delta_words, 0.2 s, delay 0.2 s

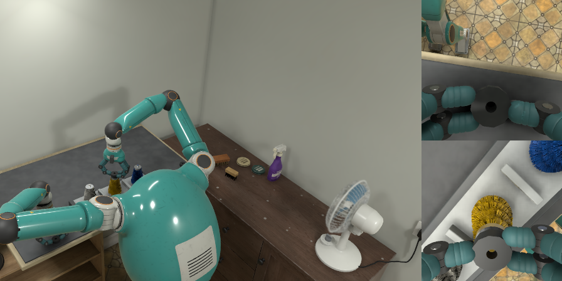R -288 1178 1408, 0 100 1, 100 0 -6, 22, tips 0 -21 129, 12 16 130, -12 19 130. L -469 1312 1135, 23 95 -20, -67 1 -74, 23, tips 0 21 129, 12 -21 130, -12 -17 129. Base. Camera 1323, 6 56 83, 99 -11 0

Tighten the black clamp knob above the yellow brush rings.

R down 1 cw 54 close 15t500507497i500494497m500494498 L down 1 tipaway 0 close 15t500496499i500506498m500500501 B500500500
